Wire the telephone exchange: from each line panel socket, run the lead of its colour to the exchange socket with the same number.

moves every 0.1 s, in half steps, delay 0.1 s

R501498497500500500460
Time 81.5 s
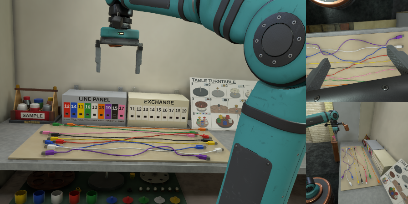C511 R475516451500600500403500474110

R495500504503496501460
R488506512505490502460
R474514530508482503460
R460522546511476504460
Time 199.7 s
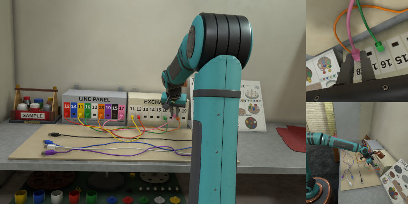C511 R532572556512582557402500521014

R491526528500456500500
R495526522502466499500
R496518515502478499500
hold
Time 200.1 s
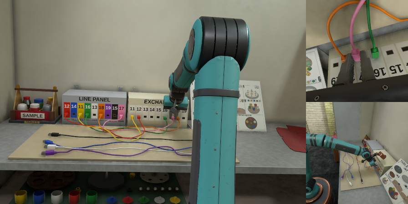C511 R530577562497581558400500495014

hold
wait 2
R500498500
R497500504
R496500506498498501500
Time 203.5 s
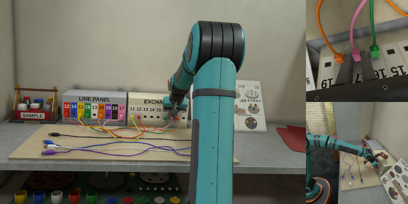C511 R529578567494581558400500490024

R499498498
R498496496500498500500
R498490487500492500500
R493480477500482500500
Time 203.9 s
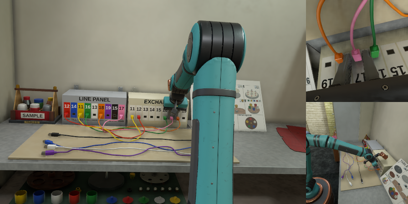C511 R529578567494581558400500490022

R482468462500474500500
R462462449500468500500
R437460437500464500500
R414464432500462500500
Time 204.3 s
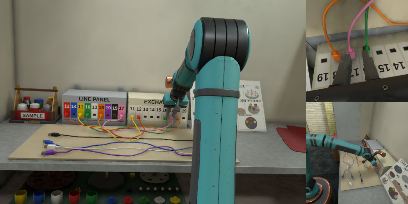C511 R526574561485581556403500475022

R399470433500462500500
R391476435500464500500
R387482436498464501500
R386486437498462501500
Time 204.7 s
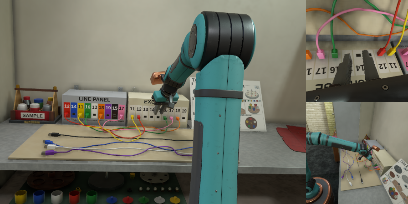C511 R509569550474581552411501455022

R383488441498462501500
R381490442500462500500
R380494444500464500500
R380496444499464503500
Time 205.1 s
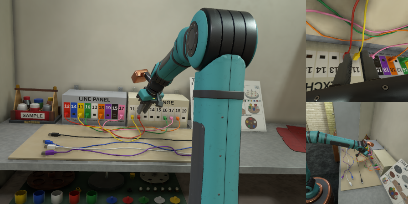C511 R489567541464582545423501436022

R381498446499462503500
R381500446499462503500
R379502447500462500500
R379504447498464501500
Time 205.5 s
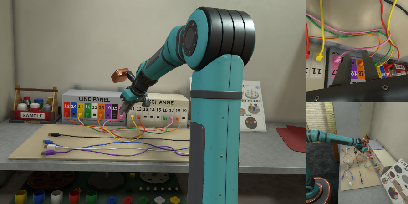C511 R469567532455582536439501421022

R379506447498462501500
R380508449498462501500
R380510449500462500500
R378512450501464502500
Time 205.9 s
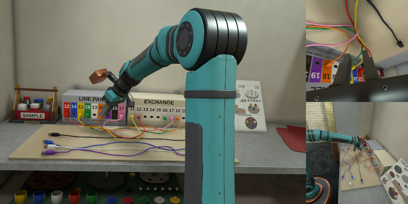C511 R451569525449582526455500411022

R380514449499464503500
R380516449498464501500
R381518451498462501500
R386522453500462500500
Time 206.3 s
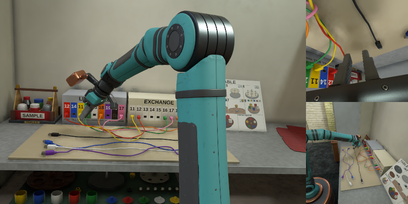C511 R428571516444582514477501403022

R397526456500462500500
R415526461501466502500
R436522469498470501500
R459516480498478501500
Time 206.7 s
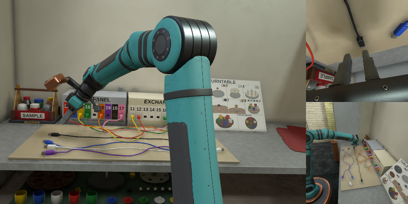C511 R412575509443582503496501400022

R479508488498486501500
hold
hold
hold
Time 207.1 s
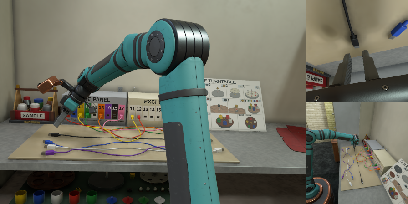C511 R406578507443582496507500400022

hold
hold
R504496500
hold
R504496500
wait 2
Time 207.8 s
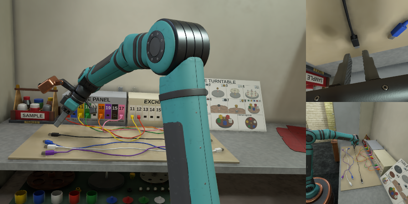C511 R407578507443582496506500400022

R496512497
R490528498
R488542499500502500500
R491544500
R497536499
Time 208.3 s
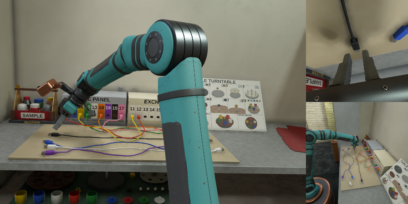C511 R405582507443582496506500400022

R501528497501502502500
R502516499
hold
hold
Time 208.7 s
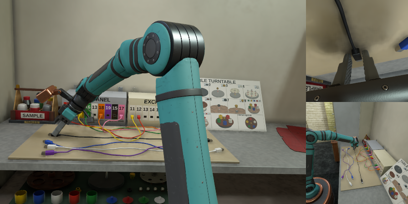C511 R405588507442582497505500400022

hold
R504496498500500500478
hold
hold
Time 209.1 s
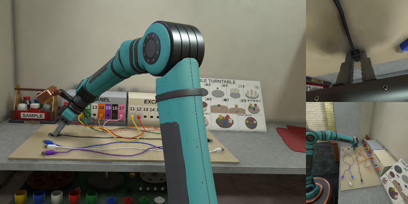C511 R405588507442582497505500400014

R502498499
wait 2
R502494499500502500500
R504484500500506500500
R511470504500514500500
R525454515500526500500
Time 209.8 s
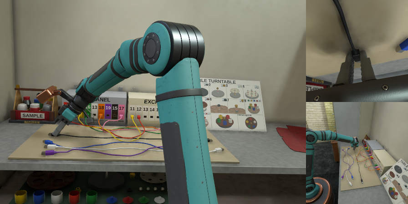C511 R405588507442582498504500400014

R542444527500538500500
R557446539500544500500
R565452544503548501500
R570460549503548501500
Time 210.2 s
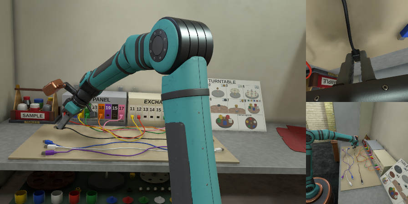C511 R410580511443582508485499401014

R571466550503548501500
R572472552500548500500
R572476552500548500500
R572480554500546500500
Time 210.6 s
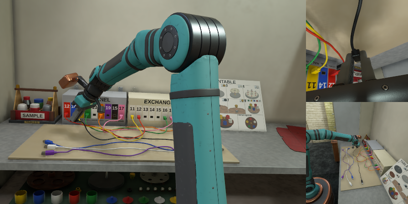C511 R422574519447581524458500409014

R573480556502546499500
R573484556502546499500
R572488557502548499500
R572492557502548499500
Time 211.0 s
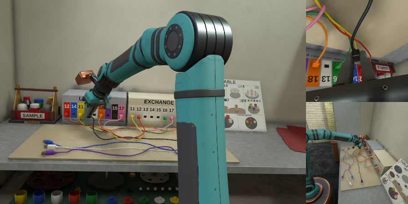C511 R434571529455581537435499424014

R570494557502548499500
R571498559502548499500
R570502562502548499500
R566510564502548499500
